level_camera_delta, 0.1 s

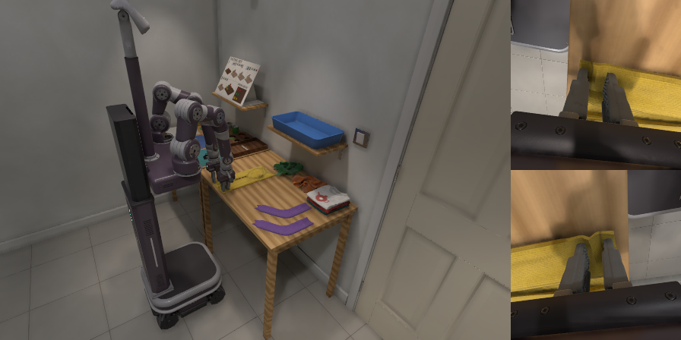R -156 933 1384, -8 99 12, -84 0 -54, 20. L -219 933 1472, 7 99 -12, 84 0 54, 21. Base. Camera 951, 1 50 86, 100 -2 0

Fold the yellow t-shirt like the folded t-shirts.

R503502502500500500497 L502502502500500500497 B500500500
